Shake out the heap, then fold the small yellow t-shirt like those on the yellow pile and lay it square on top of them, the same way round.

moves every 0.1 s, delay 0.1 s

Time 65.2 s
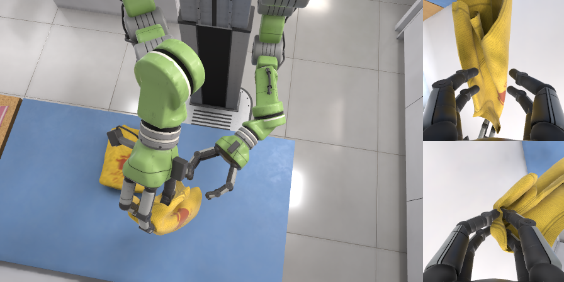C572 R472637264476567429540573556000t520504642i518514650m482506646r482492648e471656353 L494695288430507429571500430053t518535646i518465646m482465647r482534646e545723403

hold
L495497504
L492495507500498500500
L491494508
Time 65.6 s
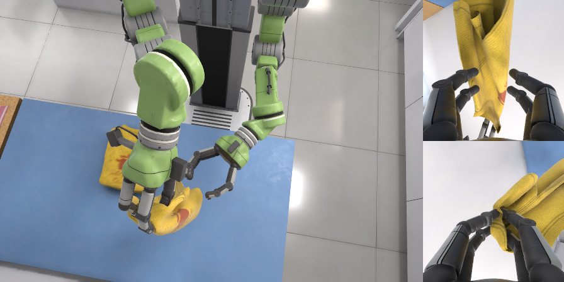C572 R472637264476567429540573556000t520504642i518514650m482506646r482492648e471656353 L493694289430507429571500430053t518535646i518465646m482465647r482534646e546723404

L491494508500498499500
L491495508500498499500
L491495508499498500500
L492494508499498500500
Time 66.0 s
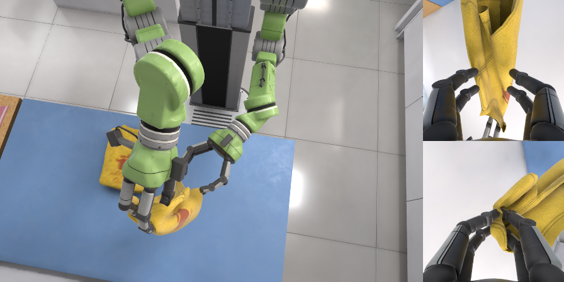C572 R472637264476567429540573556000t520504642i518514650m482506646r482492648e471656353 L489692292433507427574500432053t518535646i518465646m482465647r482534646e546722406

L492495508500498500500
L491495508500498500500
L491494507500498500500
L492496501
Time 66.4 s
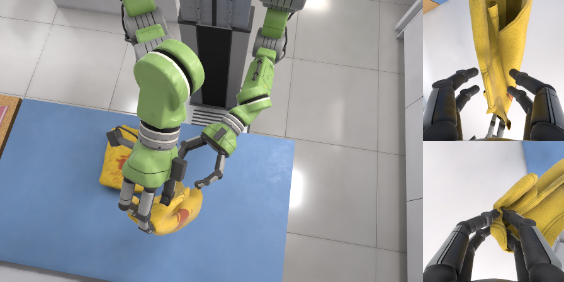C572 R472637264476567429540573556000t520504642i518514650m482506646r482492648e471656353 L486690295435507424576500435053t518535646i518465646m482465647r482534646e547721408

L492499495
L492500493
L492500493
L492499493
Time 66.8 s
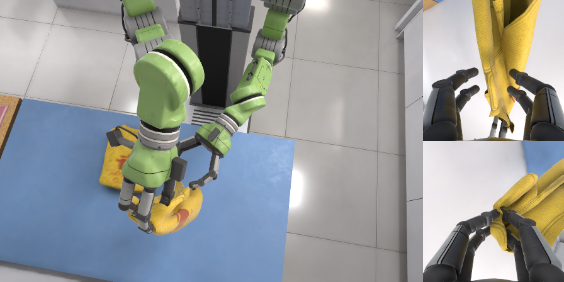C572 R472637264476567429540573556000t520504642i518514650m482506646r482492648e471656353 L483690292435507424576500435053t518535646i518465646m482465647r482534646e546721404

L491500493
L492500493
L493500493
L495499496
